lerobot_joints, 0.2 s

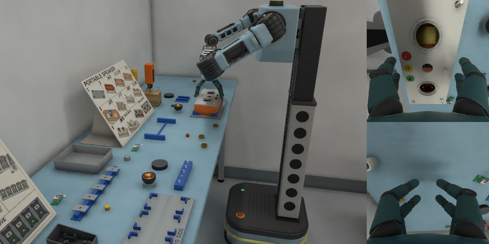R joints 82 81 -108 107 77 -60 -58, 425 -399 78, 13 0 -99, 4 100 0, 32, tips 19 -24 130, 19 24 130, -19 24 130, -19 -23 130. L joints 56 16 -84 104 -123 92 85, 346 -21 75, 0 -2 -100, 100 0 0, 112, tips 19 67 130, 19 -68 130, -19 -68 130, -19 67 131. Torso joints 755. Base. Camera 113 1586 597, 21 -90 -39, -97 -22 -1
{"right_j1.pos": 82.0, "right_j2.pos": 81.1, "right_j3.pos": -107.5, "right_j4.pos": 107.0, "right_j5.pos": 76.5, "right_j6.pos": -59.7, "right_j7.pos": -57.5, "right_grip.pos": 28, "right_thumb_x.pos": 18.8, "right_thumb_y.pos": -24.2, "right_thumb_z.pos": 130.4, "right_index_x.pos": 18.6, "right_index_y.pos": 23.8, "right_index_z.pos": 130.1, "right_middle_x.pos": -18.6, "right_middle_y.pos": 23.7, "right_middle_z.pos": 130.2, "right_ring_x.pos": -18.6, "right_ring_y.pos": -23.4, "right_ring_z.pos": 130.2, "left_j1.pos": 55.8, "left_j2.pos": 16.2, "left_j3.pos": -84.3, "left_j4.pos": 104.1, "left_j5.pos": -122.6, "left_j6.pos": 92.5, "left_j7.pos": 85.1, "left_grip.pos": 100, "left_thumb_x.pos": 18.8, "left_thumb_y.pos": 67.3, "left_thumb_z.pos": 129.7, "left_index_x.pos": 18.6, "left_index_y.pos": -68.4, "left_index_z.pos": 129.8, "left_middle_x.pos": -18.6, "left_middle_y.pos": -68.1, "left_middle_z.pos": 129.9, "left_ring_x.pos": -18.6, "left_ring_y.pos": 66.7, "left_ring_z.pos": 130.5, "t1.pos": 755.3, "forward.pos": 0.0, "left.pos": 0.0, "turn_left.pos": 0.0}

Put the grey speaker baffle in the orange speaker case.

{"right_j1.pos": 85.4, "right_j2.pos": 76.9, "right_j3.pos": -110.3, "right_j4.pos": 91.3, "right_j5.pos": 85.2, "right_j6.pos": -57.9, "right_j7.pos": -71.1, "right_grip.pos": 32, "right_thumb_x.pos": 18.8, "right_thumb_y.pos": -25.9, "right_thumb_z.pos": 131.0, "right_index_x.pos": 18.6, "right_index_y.pos": 26.2, "right_index_z.pos": 130.8, "right_middle_x.pos": -18.6, "right_middle_y.pos": 26.1, "right_middle_z.pos": 130.9, "right_ring_x.pos": -18.6, "right_ring_y.pos": -25.8, "right_ring_z.pos": 130.9, "left_j1.pos": 57.7, "left_j2.pos": 22.7, "left_j3.pos": -81.0, "left_j4.pos": 111.1, "left_j5.pos": -119.0, "left_j6.pos": 95.1, "left_j7.pos": 84.3, "left_grip.pos": 100, "left_thumb_x.pos": 18.8, "left_thumb_y.pos": 73.5, "left_thumb_z.pos": 127.3, "left_index_x.pos": 18.6, "left_index_y.pos": -72.3, "left_index_z.pos": 127.7, "left_middle_x.pos": -18.6, "left_middle_y.pos": -71.9, "left_middle_z.pos": 127.7, "left_ring_x.pos": -18.6, "left_ring_y.pos": 72.5, "left_ring_z.pos": 127.4, "t1.pos": 755.6, "forward.pos": 0.0, "left.pos": 0.0, "turn_left.pos": 0.0}
